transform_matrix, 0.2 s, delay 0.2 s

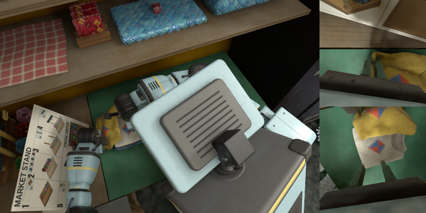R 526 50 163, 13 -6 -99, 91 -39 15, 45. L 604 214 20, 10 -7 -99, 82 -56 12, 9. Base. Camera 127 216 980, 40 -33 -86, -70 -72 -4
right matrix: 0.399 0.907 0.133 0.526 0.917 -0.395 -0.061 0.050 -0.003 0.146 -0.989 0.163; gripper: 0.045
left matrix: 0.565 0.819 0.101 0.604 0.825 -0.560 -0.071 0.214 -0.002 0.123 -0.992 0.020; gripper: 0.009
base: 0.000 0.000 0.000

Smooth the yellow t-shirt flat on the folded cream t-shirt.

right matrix: 0.399 0.907 0.132 0.527 0.917 -0.395 -0.061 0.052 -0.003 0.146 -0.989 0.163
left matrix: 0.565 0.819 0.097 0.604 0.825 -0.561 -0.071 0.214 -0.004 0.120 -0.993 0.020; gripper: 0.008
